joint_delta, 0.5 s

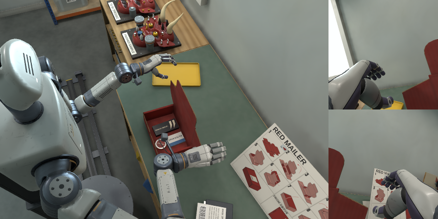R joints 71 50 -107 120 -25 -79 129, 593 -174 221, 75 16 -65, 66 -32 68, 60, tips 15 9 125, 21 84 125, 4 85 125, -13 85 122, -27 87 109. L joints -1 6 7 119 11 -35 17, 591 262 221, 74 -20 -64, -67 -29 -68, 59, tips 15 -10 124, 21 -84 125, 4 -84 125, -13 -85 122, -27 -87 109. Torso joints 819. Camera 254 -497 1181, 20 50 -84, 93 -37 0

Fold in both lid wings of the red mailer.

R500500500501500500500501t500500500i500500500m500500500r500500500l500500500 L502501499498499500500501t500500500i500500500m500500500r500500500
